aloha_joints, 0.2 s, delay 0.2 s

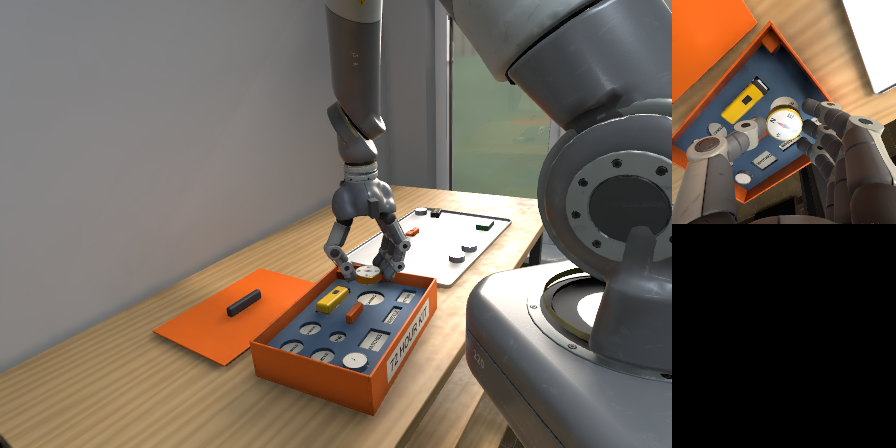R joints 57 35 -26 113 14 42 64, 158 -486 111, 0 -1 -100, -99 -10 0, 46, tips 0 -35 176, 30 31 178, 0 34 179, -30 31 178. Torso joints 860. Base. Camera 315 243 484, -13 -93 -35, -98 18 -9
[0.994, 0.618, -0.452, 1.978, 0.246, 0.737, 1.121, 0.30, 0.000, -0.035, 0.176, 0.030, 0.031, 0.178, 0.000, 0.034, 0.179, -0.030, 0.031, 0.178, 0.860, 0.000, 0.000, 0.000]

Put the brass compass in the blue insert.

[1.003, 0.630, -0.443, 1.977, 0.254, 0.735, 1.112, 0.20, 0.000, -0.033, 0.176, 0.030, 0.031, 0.178, 0.000, 0.029, 0.178, -0.030, 0.031, 0.178, 0.860, 0.000, 0.000, 0.000]
